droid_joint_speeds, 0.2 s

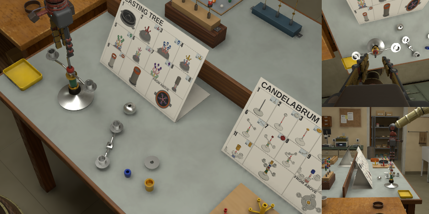R joints 8 12 25 85 0 58 -8, 616 -80 265, 0 1 -100, -1 -100 -1, 46. Torso joints 244. Camera 201 -1184 1382, 37 50 -78, 81 -58 1

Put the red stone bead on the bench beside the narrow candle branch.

[0.00, 0.03, 0.03, 0.01, 0.00, -0.07, 0.00, 0.65, 0.000]
